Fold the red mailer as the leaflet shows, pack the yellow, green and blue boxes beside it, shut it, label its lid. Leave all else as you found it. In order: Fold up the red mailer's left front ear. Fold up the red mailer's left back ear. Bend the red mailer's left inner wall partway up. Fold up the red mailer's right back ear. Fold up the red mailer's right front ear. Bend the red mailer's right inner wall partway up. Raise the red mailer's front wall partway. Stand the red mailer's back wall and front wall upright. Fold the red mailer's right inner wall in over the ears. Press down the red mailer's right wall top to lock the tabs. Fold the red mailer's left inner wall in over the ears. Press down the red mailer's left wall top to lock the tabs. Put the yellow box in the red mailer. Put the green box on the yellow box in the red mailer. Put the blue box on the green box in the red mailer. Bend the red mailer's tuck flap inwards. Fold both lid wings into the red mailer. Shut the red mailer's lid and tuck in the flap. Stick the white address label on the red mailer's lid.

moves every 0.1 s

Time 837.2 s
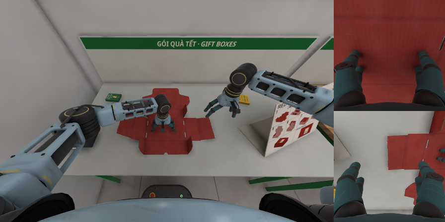C551 R567612337500600500400500499112t519434631i519566631m481566631r481434631e615551278 L494649336500600500400500498112t519566631i519434631m481434631r481566631e430576299 E500552

hold
R501502500
R511512500500500498500
R524525500500500496500 Lm500502501
R539541500500500494500 Li500501501r500495502
R547552500500500493500 Lt500496501
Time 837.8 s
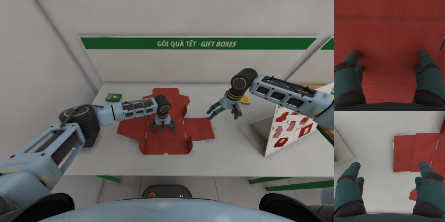C551 R574618338503600500400503499112t519434631i519566631m481566631r481434631e616553276 L494649336500600500400500498112t519566631i519434631m481434631r481566631e430576299 E500552

R547560500500500494500e504513492
R541563500e501514496
R526559499e498514500
R512550499501500500500
R499532500501500501500
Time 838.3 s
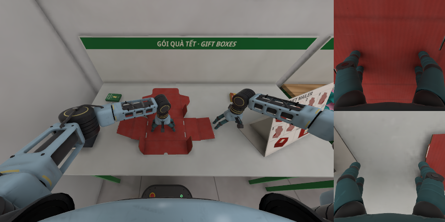C551 R589643338508600499400508499112t519434631i519566631m481566631r481434631e616559275 L494649336500600500400500498112t519566631i519434631m481434631r481566631e430576299 E500552

R492515500
R490500500500500501500
R491492500500500502500
R492486500500499505500 Li500501500
R490482500500499507500
